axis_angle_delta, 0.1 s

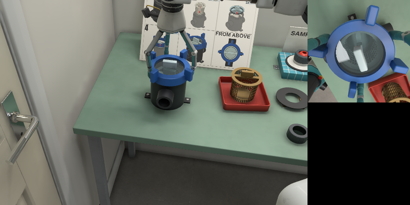R 698 2 928, 0 0 -100, 21 -98 0, 124, tips 0 -67 199, 63 32 199, -57 38 200. Camera -50 334 1518, 70 -26 -67, -34 -94 1

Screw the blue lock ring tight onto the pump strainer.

position: 0.1 -0.1 0.1; rotation: 0.00 0.01 -1.00 10.5; gripper: 11.0; thumb: 0.0 4.8 -0.6; index: -6.9 -2.9 -1.3; middle: 6.0 -3.9 -1.2
